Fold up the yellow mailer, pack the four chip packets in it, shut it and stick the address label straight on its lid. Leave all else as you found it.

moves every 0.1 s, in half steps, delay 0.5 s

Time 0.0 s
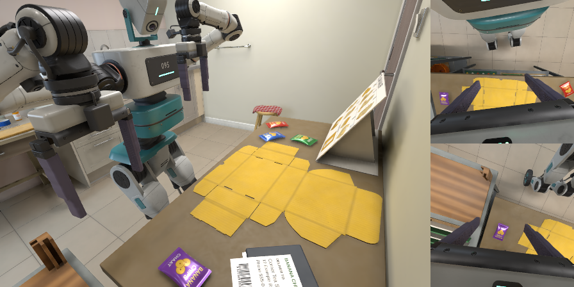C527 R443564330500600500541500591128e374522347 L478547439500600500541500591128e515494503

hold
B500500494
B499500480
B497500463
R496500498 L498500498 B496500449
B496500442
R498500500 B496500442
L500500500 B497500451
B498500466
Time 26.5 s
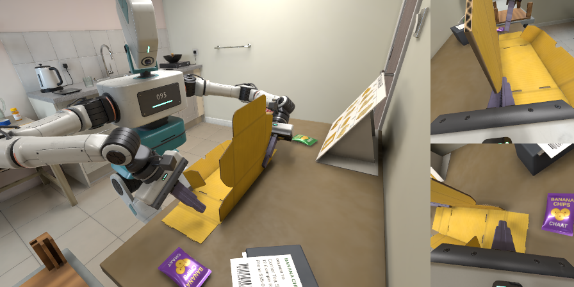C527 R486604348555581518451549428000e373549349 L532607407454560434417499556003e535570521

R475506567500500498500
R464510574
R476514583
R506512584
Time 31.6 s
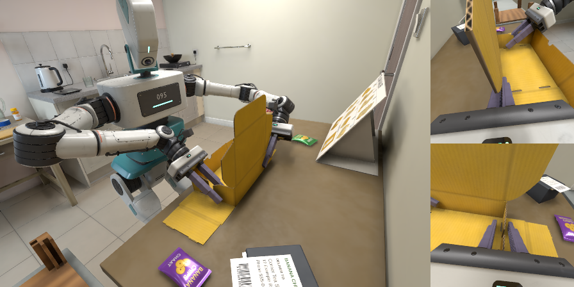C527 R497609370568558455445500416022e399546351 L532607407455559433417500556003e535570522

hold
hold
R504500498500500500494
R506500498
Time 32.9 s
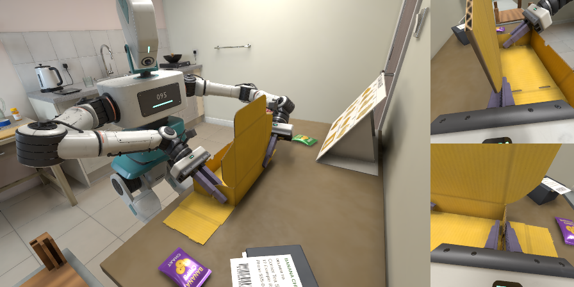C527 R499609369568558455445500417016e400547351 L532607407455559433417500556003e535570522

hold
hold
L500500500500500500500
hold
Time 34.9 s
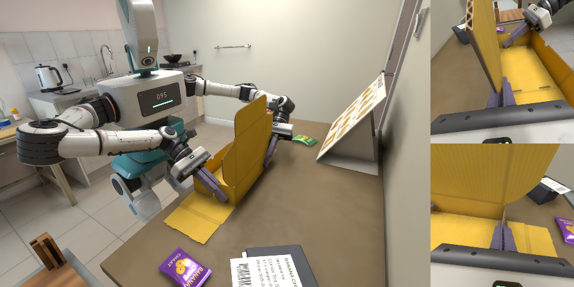C527 R499609369568558455445500417002e401546351 L532607407455559433417499556028e535570522

L541484566517486489500
L548478576521482489500
L550478578521482489500
L548480572520482491470
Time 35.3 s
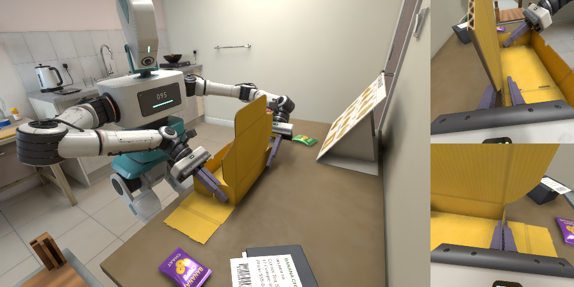C527 R499609369568558455445500417002e401546351 L533607409456561434416499554030e535569524

L543484558518476497500
L534492534514468505500
L522500509509460516500
L518504493503456520500
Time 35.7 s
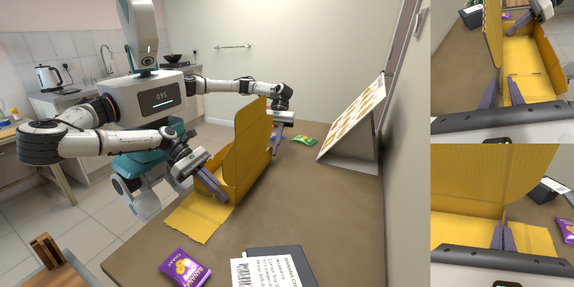C527 R499609369568558455445500417002e401546351 L545602427472575440409499541030e535561535

L513506489503454522500
L513504489503452524500
L515504487501452524500e498494506
L515506487501452522500e500490502
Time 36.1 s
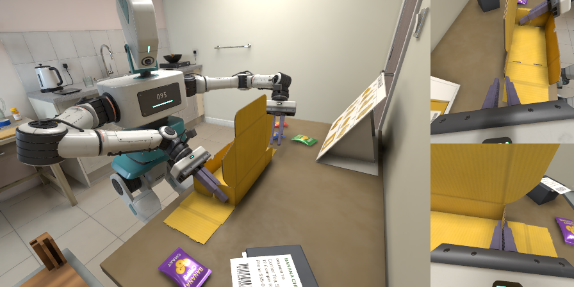C527 R499609369568558455445500417002e401546351 L551601433482579441402492520000e534558541

L513504487501452522500
L507502486501452522500
L499504480503452524500
L488502471503452524500
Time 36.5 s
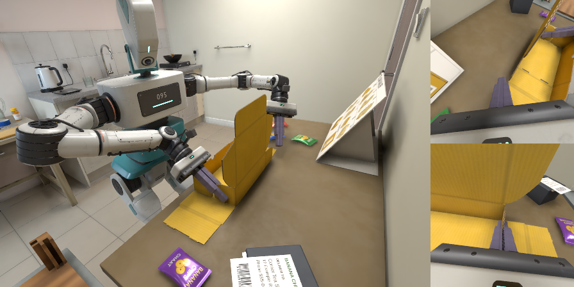C527 R499609369568558455445500417002e401546351 L554602431490578438405474484000e533557542

L478498465501452522500
L466500472501458520500
L455500484501468516500
L440504499501480510500
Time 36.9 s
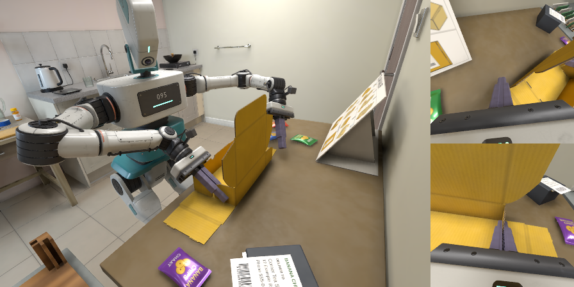C527 R499609369568558455445500417002e401546351 L556603427500578437423460451000e534556541

L425510514
L418514508500498502500
L419514484e507496478
L430510456
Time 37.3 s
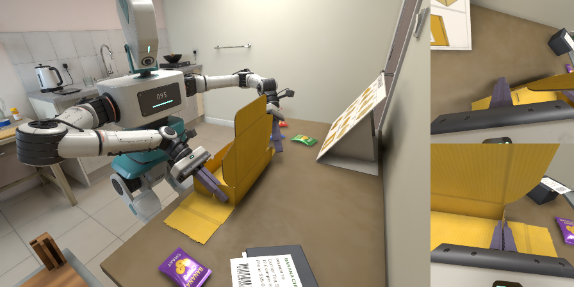C527 R499609369568558455445500417002e400546351 L547603421508579439450450429000e535554537

L452504432
L476502427
L499500436
L508500460
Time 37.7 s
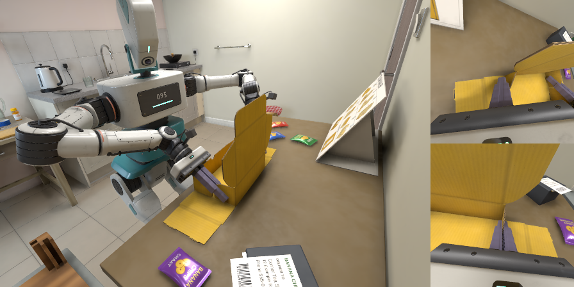C527 R499609369568558455445500416002e400546351 L532605421509579439452450428000e535554537

L507498482
hold
hold
hold
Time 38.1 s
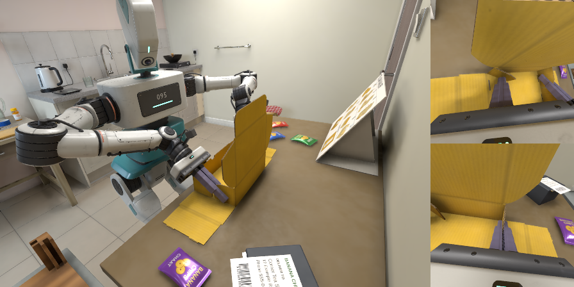C527 R499609368568558455444500417002e401546351 L526606407508579440452450428000e537554521

hold
hold
hold
L500500508
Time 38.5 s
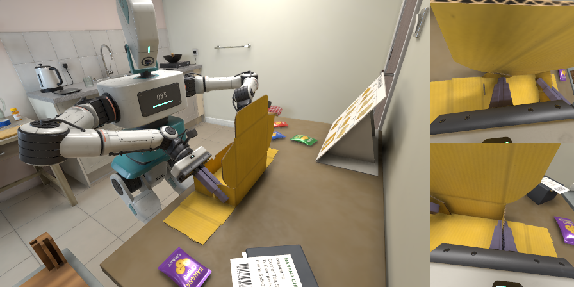C527 R499609368567558454443500418002e401546351 L526606405508579439452450428000e537554519

L499500520
L500500544502500500500
L504502572e498492570
L507500592506502502500
L507500600516506505500
L505500602526510507500
L499500604532512508500
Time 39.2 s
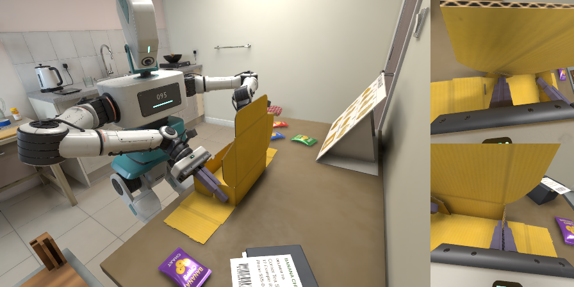C527 R499609369568558455444500417002e401546351 L526606408508579439452450428000e537554524

L485498601532510508500
L467500592524508507500
L448504573516506503500
L430504546
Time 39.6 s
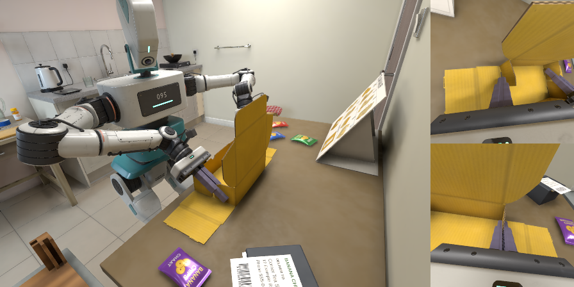C527 R499609369568558455445500417002e401546351 L528606428505584446451455425000e534552540

L432502506e503488490
L452500464
L483498437
L508498417
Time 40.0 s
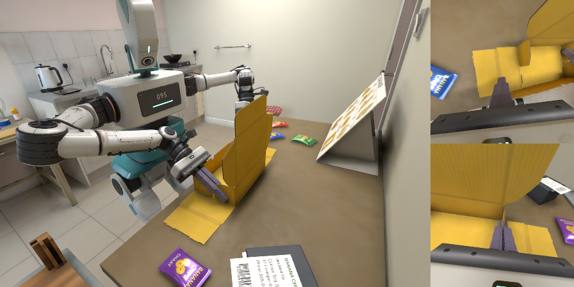C527 R499609369568558455445500417002e400546351 L523606449498593463448468421000e531550549

L513496409
L503496408
L482498415
L452500428
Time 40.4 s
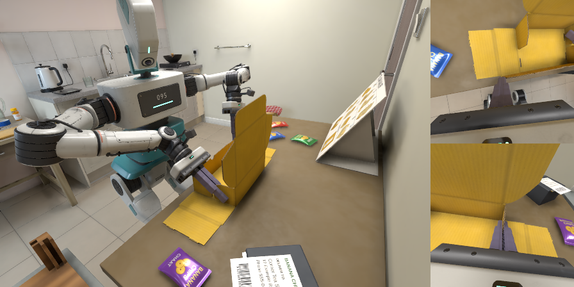C527 R498609368569558457447500415002e396546350 L512606449499594467448471420000e533548542

R500500500 L445500449
L453500472
L467500490
L484500497
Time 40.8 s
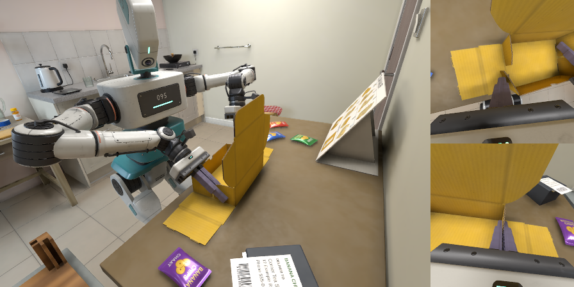C527 R499609369568558455445500417002e400546351 L514606430497594466447470420000e536547523

hold
hold
hold
hold
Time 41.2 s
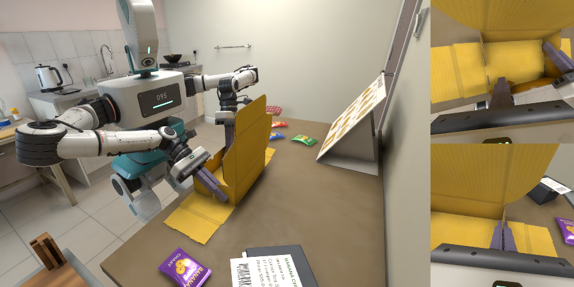C527 R499609369568558455445500416002e400546351 L503606421497594466447470421000e536546512

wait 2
L508500506
L527500511
L547500524
L564500545e501500566
L569498564498500502500
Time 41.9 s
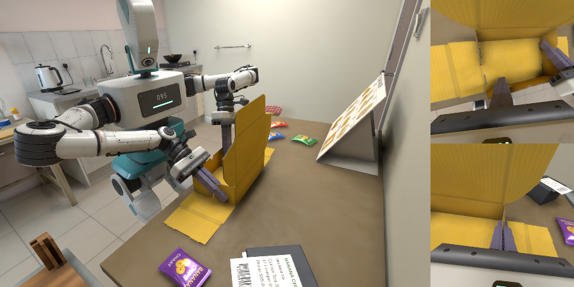C527 R499609369569558456446500416002e399546351 L502605421497594465447469421000e536546512

L566498577494500504500
L560498583494500504500
L559496585494500504500
L557498585494500504500
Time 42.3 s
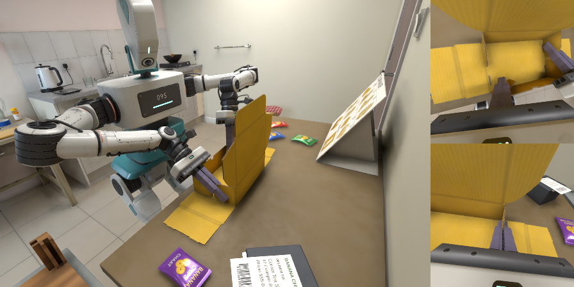C527 R499609369568558455445500416002e400546351 L509605425497594465447469421000e536547521

L556498583494500504500
L543498564494500502500
L520500531
hold
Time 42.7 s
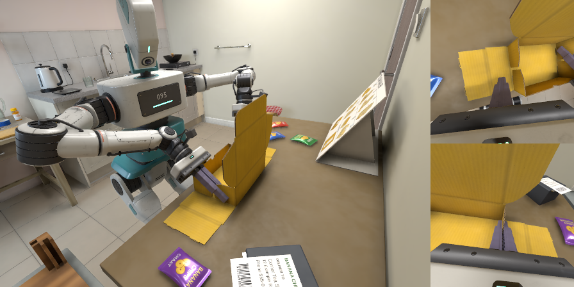C527 R499609369568558455445500417002e400546351 L524605442495592461448464422000e532551546

hold
hold
L513498517500500502500
L524498533498500502500
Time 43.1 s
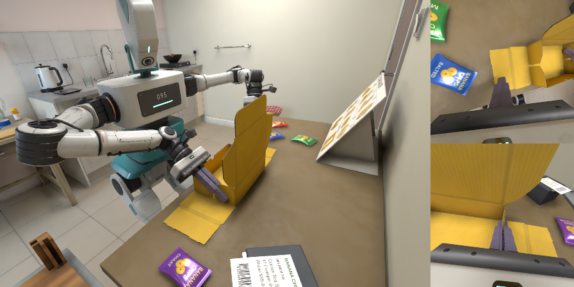C527 R499609369568558455445500417002e400546351 L534604458492590457449459424000e525553561

L517500525
hold
hold
hold
